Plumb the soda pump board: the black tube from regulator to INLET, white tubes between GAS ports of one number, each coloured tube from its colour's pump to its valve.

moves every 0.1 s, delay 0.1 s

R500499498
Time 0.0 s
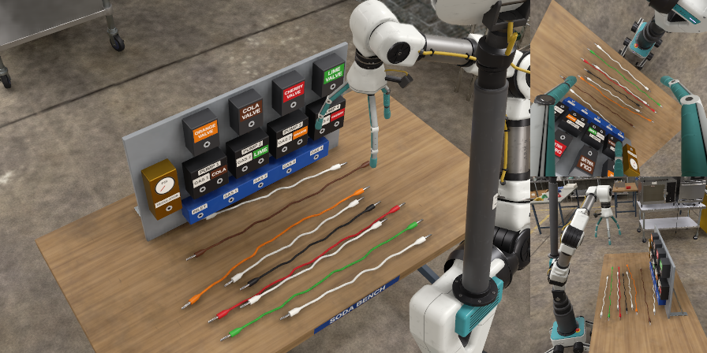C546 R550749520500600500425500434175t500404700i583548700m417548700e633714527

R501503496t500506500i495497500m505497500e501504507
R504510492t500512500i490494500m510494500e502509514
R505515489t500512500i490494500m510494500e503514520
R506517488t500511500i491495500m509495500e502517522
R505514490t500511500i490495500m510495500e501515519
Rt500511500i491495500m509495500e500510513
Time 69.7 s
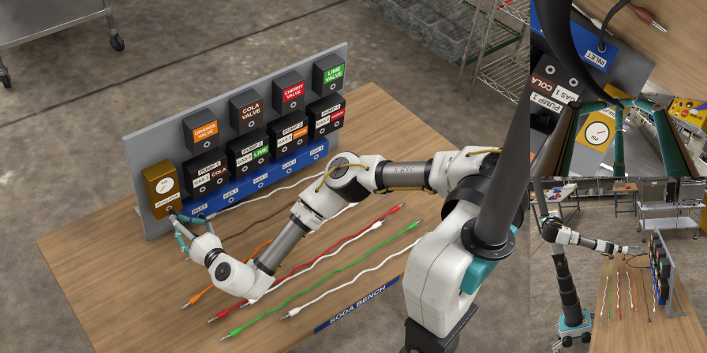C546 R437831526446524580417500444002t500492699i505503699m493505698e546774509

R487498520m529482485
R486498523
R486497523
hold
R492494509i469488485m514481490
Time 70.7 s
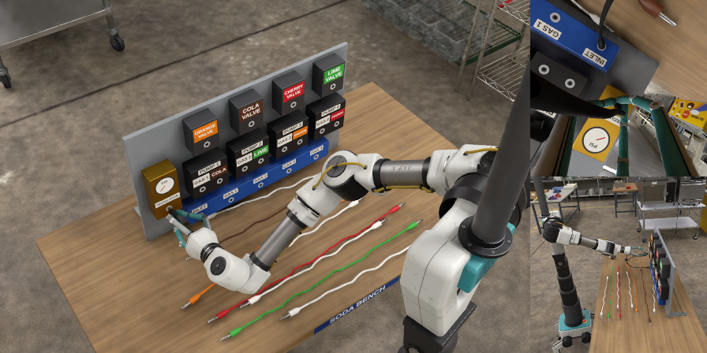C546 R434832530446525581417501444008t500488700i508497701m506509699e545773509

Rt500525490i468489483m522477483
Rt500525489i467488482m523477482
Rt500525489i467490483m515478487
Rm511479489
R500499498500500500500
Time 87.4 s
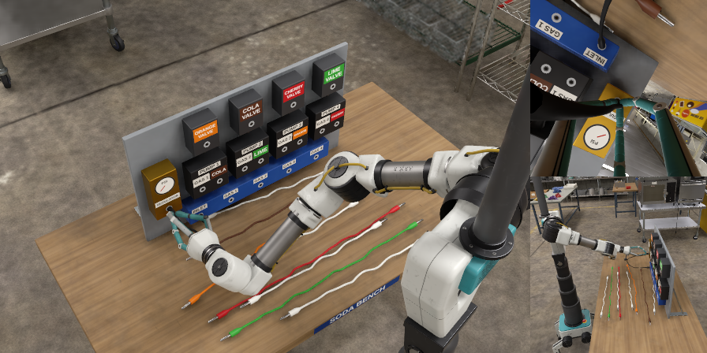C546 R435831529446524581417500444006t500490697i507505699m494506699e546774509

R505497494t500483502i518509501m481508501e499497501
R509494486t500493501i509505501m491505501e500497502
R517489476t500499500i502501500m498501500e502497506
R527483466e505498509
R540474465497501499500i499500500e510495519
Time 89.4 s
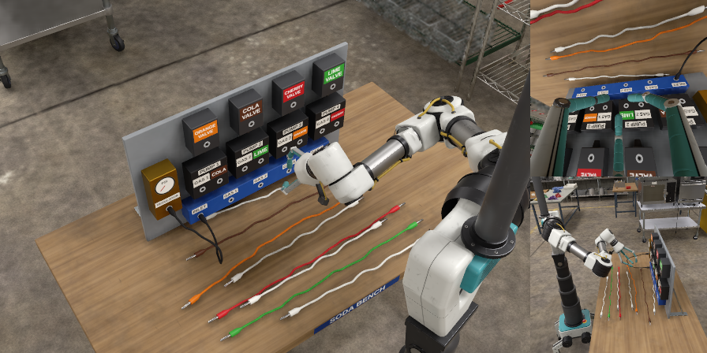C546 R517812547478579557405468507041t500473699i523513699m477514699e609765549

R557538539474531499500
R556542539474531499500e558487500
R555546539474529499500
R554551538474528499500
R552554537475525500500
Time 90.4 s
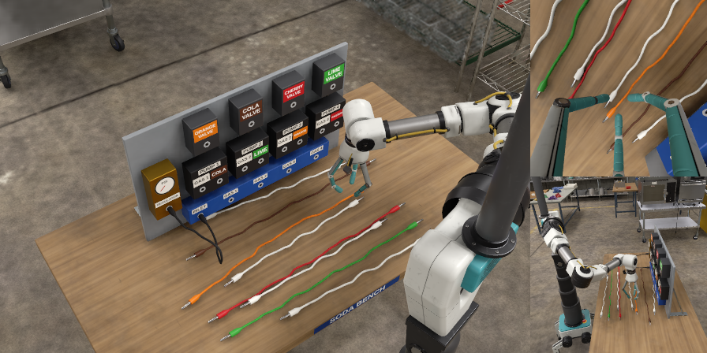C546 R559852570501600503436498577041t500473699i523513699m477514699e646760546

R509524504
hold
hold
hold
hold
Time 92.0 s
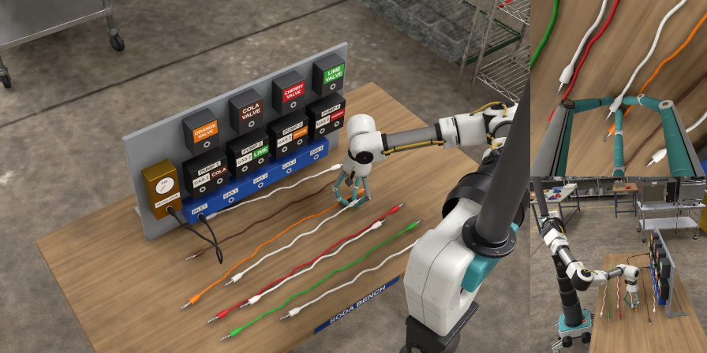C546 R562868572500600500439500580020t500483699i514508698m486508698e645766544

hold
hold
Rt500504500i497498500m503498500
hold
Rt500505500i496498500m504498500
Rt500501500i496498500m504498500
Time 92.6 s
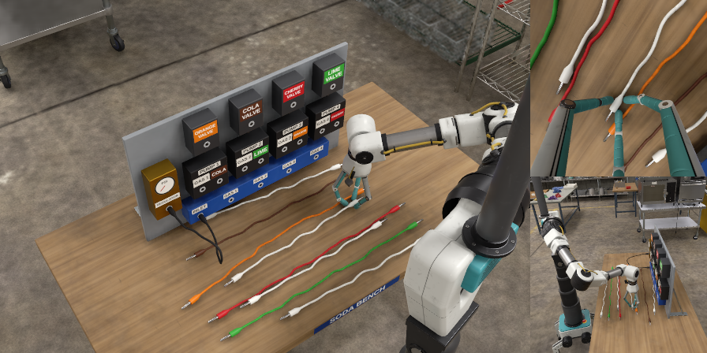C546 R562868572500600500439500580021t500483699i514508699m485509699e645766544

Rm499500500
Rt500502500i500499500m500499500
Rt500511497i490494496m511493496
Rt500520493i479487490m523486490
Rt500526489i471482485m528482485
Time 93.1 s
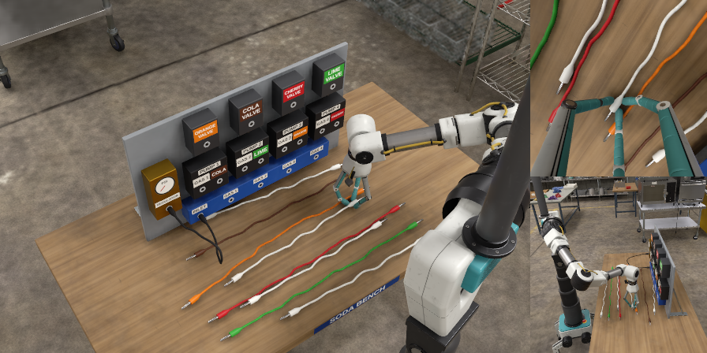C546 R562868572500600500439500580013t500484699i510507699m491507698e645766544

Rt500526489i478482488m518484490
R500495498t500525490i481481489m515484492
R501487497i482480489m514483492
R505476492501499499500i482479489e508485504
R511465483502498498500
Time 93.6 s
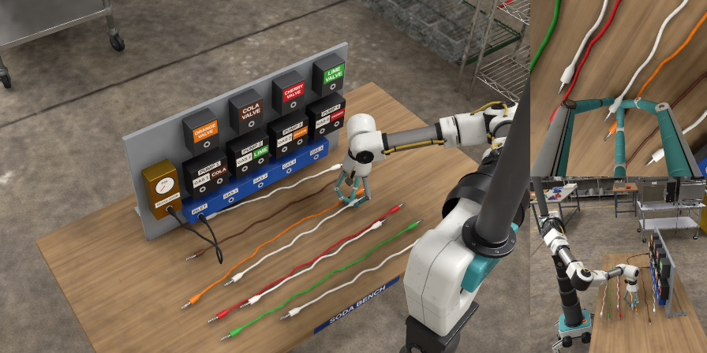C546 R562866571500600500439500579008t500485699i505507697m496506696e645766544

R517462474506492494500i483478489m513482491
R522466466511484489500
R524472463516477484500i485478489m513482492
R526478464520473482500
R530482472523472483500i485478490m511482493
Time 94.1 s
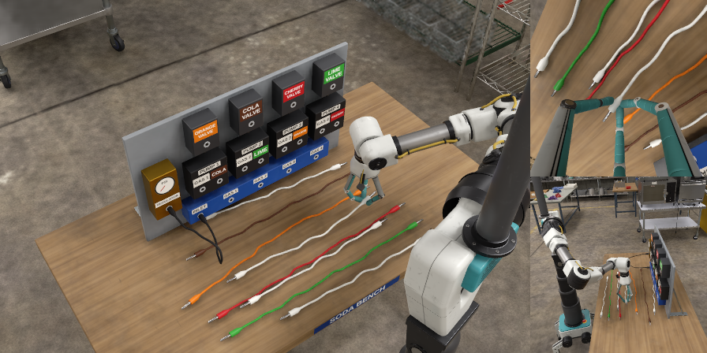C546 R569854562511599513426499568007t500484699i505506697m496505696e650760545

R535486482524471485500
R529487491522475488500i486478490m510483493
R513487495518480491500
R489488494512487494500t500527489i487477490m510483493
R466492489
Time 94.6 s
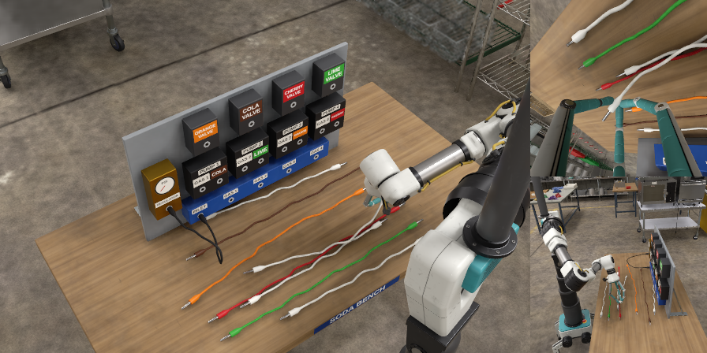C546 R580848558518587545408499539007t500484699i505505697m496505696e653762543

R448496485502494499500i488477490m508483494
R433499482498490500500e448525503
R424501480495483501500e447518504
R419502479493477501500i489477491m507483495
R418503479492472501500
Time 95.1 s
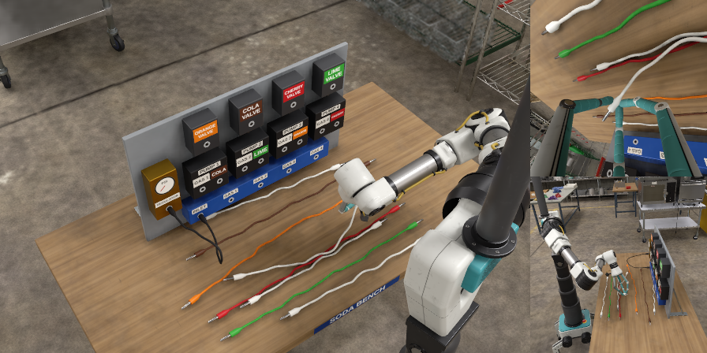C546 R557848553512587548403500525007t500483699i505504697m496504696e636771544

R417504479490468501500m506483495
R417505480489465500500
R416504482489464499500t500529489i489478491m505482495
R415505483489464498500e449494501
R415506484490464498500e444492499
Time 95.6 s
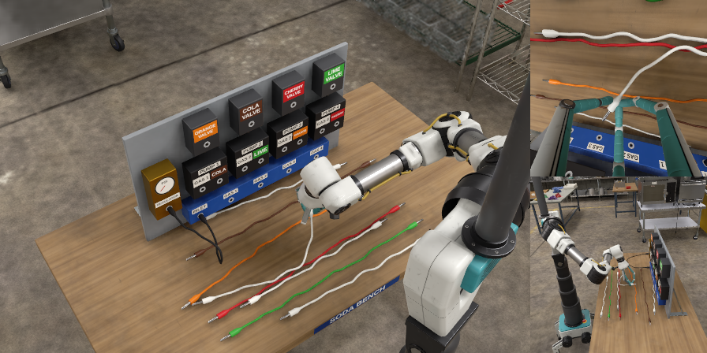C546 R523850546494593537402501481007t500482699i505504697m495503697e616774545

R415507489490466497500
R417509494492470497500
R423509502493475497500
R434510510495481498500
R449509515497487499500
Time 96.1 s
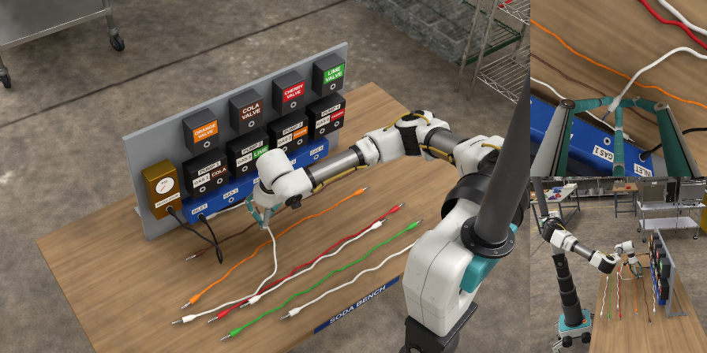C546 R490855544487597520418501443007t500482699i505504697m495503697e591772543

R464508517
R478506514
hold
hold
hold
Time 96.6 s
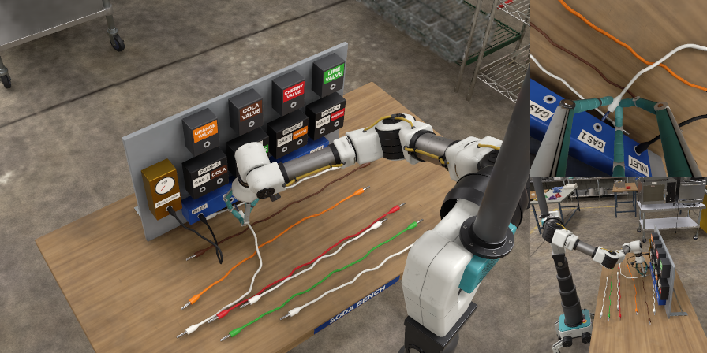C546 R478858550486597517423500436007t500482699i505504697m495503697e579770539

Rt500530488i490479492m504482495
hold
hold
R498494501499500499500
R496491503498501498500
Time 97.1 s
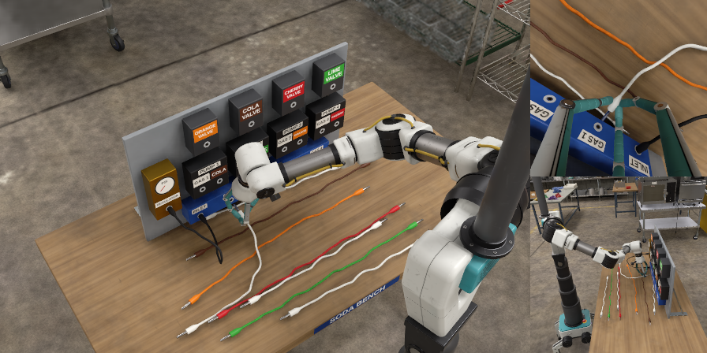C546 R478858550486597517423500436007t500482699i505504697m495503697e579770539

R494490505498501498500
R495494505
R495497505
R496498506
R496498505
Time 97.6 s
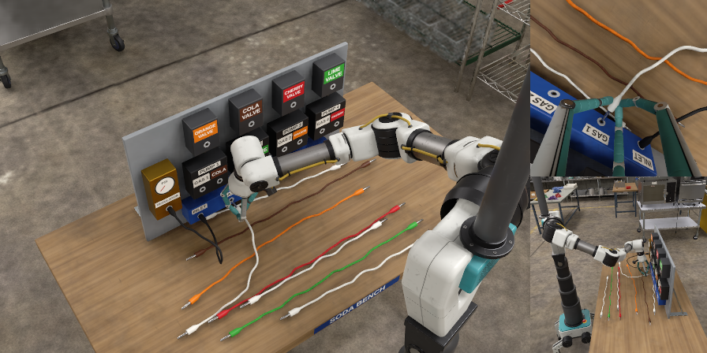C546 R476856552488598515423500437007t500482699i505504697m495503697e576769539

R496497504
R498495502501500501500
R499493500502500502500
R500491500503500502500
R499490500503500503500
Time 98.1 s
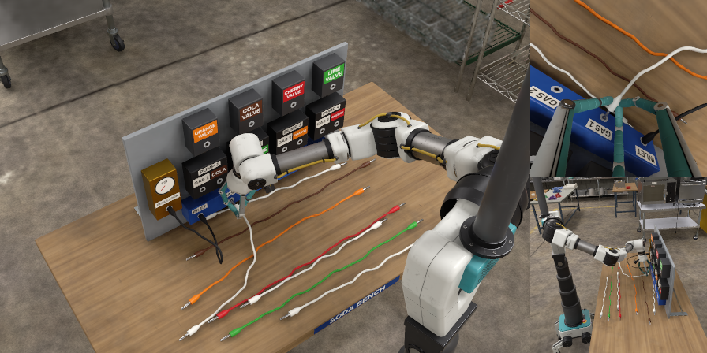C546 R475855554487598516423500437007t500482699i505504697m495503697e575768539

hold
hold
R500496499
R500497499501500500500t501531487
hold
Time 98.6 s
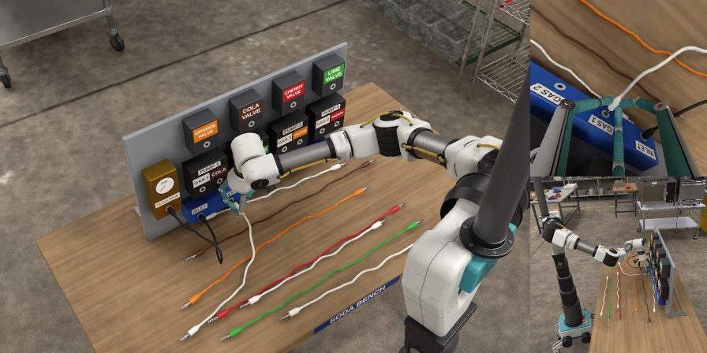C546 R475853554485597518423500437007t500482699i505504697m494503697e577768539

hold
R500499500t501542479i485476488m511479491
R500501500t500552471i472469479m524472482
R499501502i471467477m526471480
R497500503t500544477i471465476m526469480
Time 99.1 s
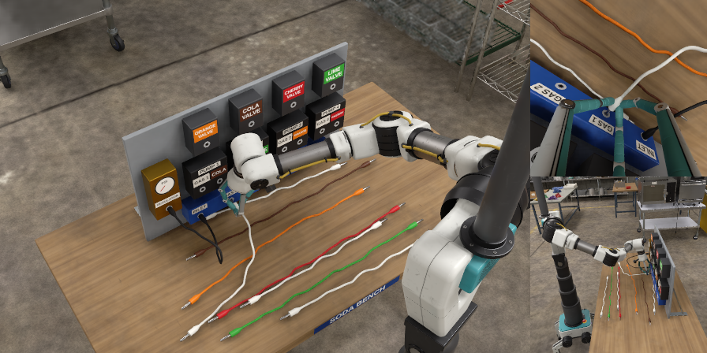C546 R475853555485597519423500437006t500485697i504506697m495504697e576768539

R496499505i472465477
R494498507
R494498509i473465477m524470481
R493498510
hold
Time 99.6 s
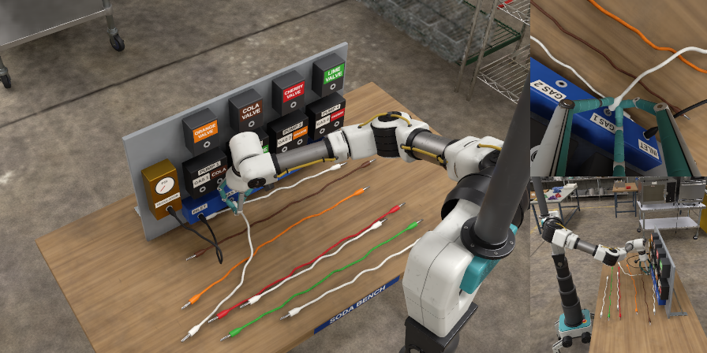C546 R473853556485597519423500437006t500484697i504505697m496504697e575768539

Rm522469481
Rt500542481i459474471m540475471
hold
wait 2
R498498503t500522492i478485488m521486488
R501499500499501500500t500499500i500499500m500499500
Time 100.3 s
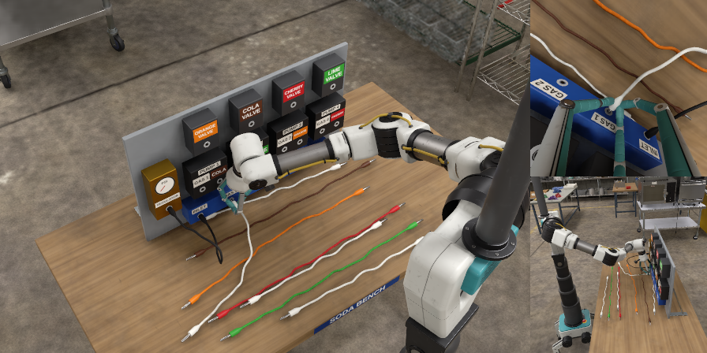C546 R473853557484597520423501436006t500485697i503506697m497505697e575768539

R502499498503501503500i501500500m499500500e508500504
R504500496508501506500t500499500i501500500m499500500
R507501493514502511500
R509503490518502515500
R510504488523503519500m500499499
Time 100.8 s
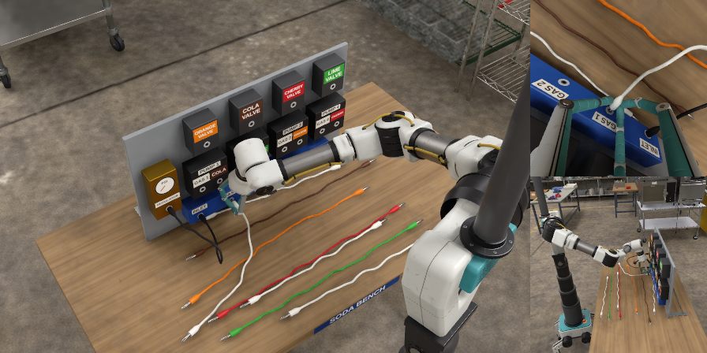C546 R474853557479594527422501437011t500482698i506508697m495507698e579769540

R511505486526503522500
R512506486529504524500i499497499m502498499
R512506486530503525500t500501500m503497499
R511507487530503524500t500502500i499497499m503496498e516536478
R510507487528503522500t500503500m504495498
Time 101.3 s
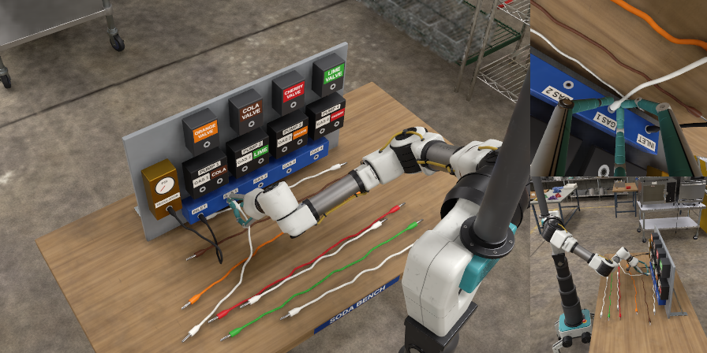C546 R476854555459570558419501441013t500483698i505508697m493508698e591782536

R508507489525502519500t500503500
R506505491520502515500m505494498
R504503493514501510500
R502501496m504495498
Ri498498499
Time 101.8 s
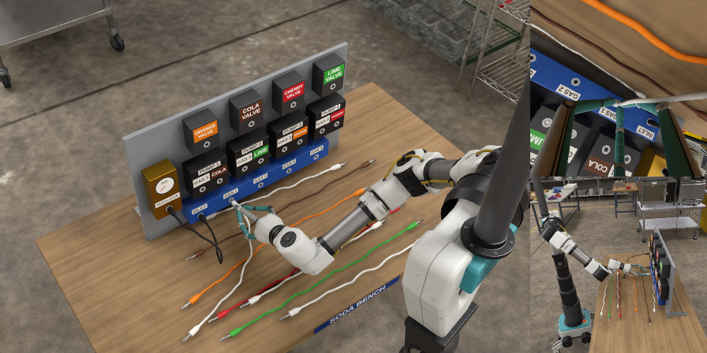C546 R478854553448537577417500444007t500487698i506507697m495505697e592792528

Rm504497498
hold
Rm504498498
Rt500498502i503498502m497500502
R497499504t500500502i502498503m495501503
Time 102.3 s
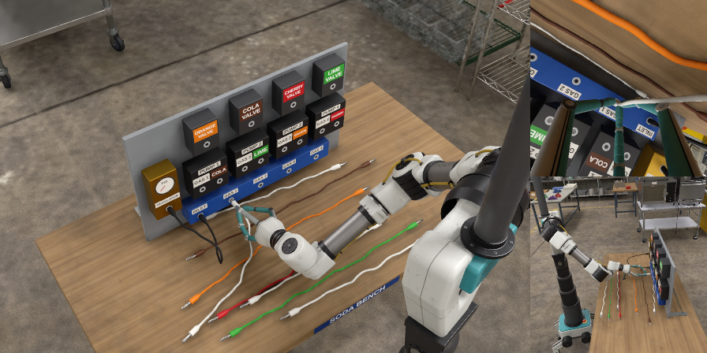C546 R478854553448534578417500444007t500487698i506506697m495505697e592793527

R494499509t500502501i501498502m495501502
R493498510t500505500i497498501m497501501
Rt500505500i499499500
Rt500501500m501499500
R498498501t500507498i489494496m510494497
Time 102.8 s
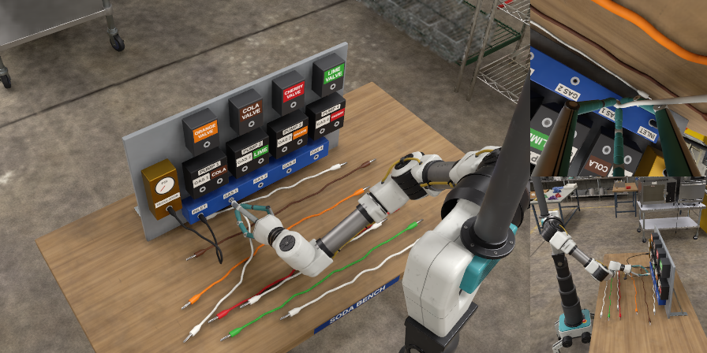C546 R476854555448534578417501444011t500489700i509505701m488507700e591793527

Rt500513495i481489492m518489493
Rt500517493i476486489m523486490
Rm522487490
hold
hold
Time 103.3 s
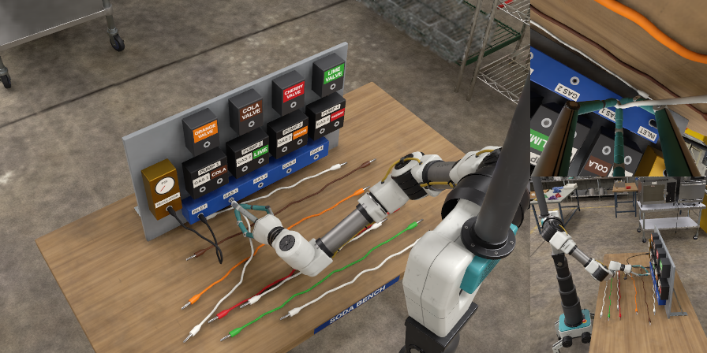C546 R476854555448534578417500444008t500490699i508505700m490507699e591793527

R498497502t500522491i470482484m529482485
R496497504t500523490i468481482m531481484
R495497506
R494497508t500523490i467481482
R493497509
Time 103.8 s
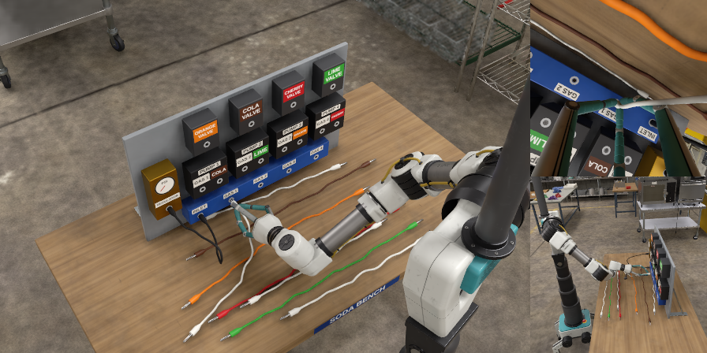C546 R476854555448534578417500444008t500491698i509504700m491508699e591793527

R492497511
R491497512
R490497514
hold
R495497507
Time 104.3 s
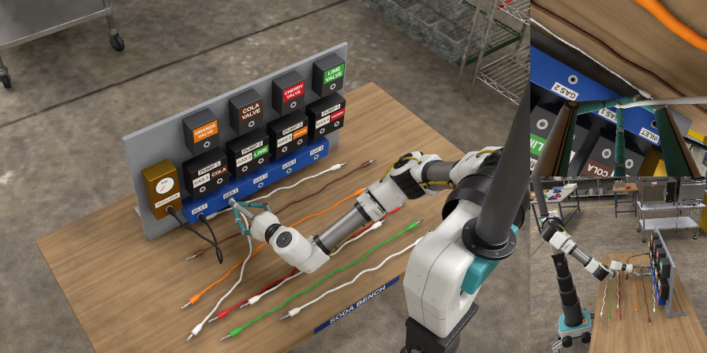C546 R474854558448534578417501444008t500490698i509503700m492508699e590792527

R499497502
R501497498e500498503
R503497495
R504498494
R504498493
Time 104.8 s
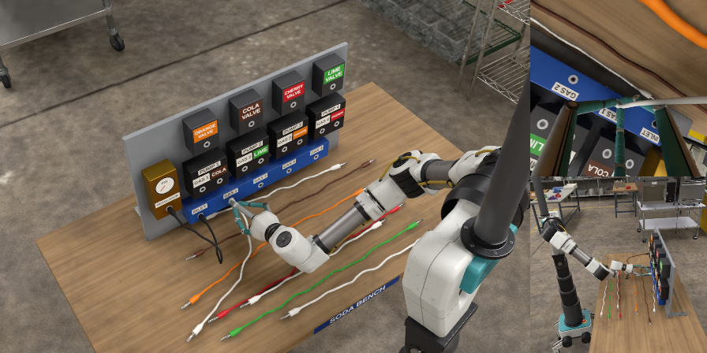C546 R474854558448534578417500444007t500491698i509503700m492508699e590792528

hold
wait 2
R502498495
R501498496t500517494i473486486m522483488
R502498495t500501498i491497494m505493495
R503498494t500486502i509507499m489502500
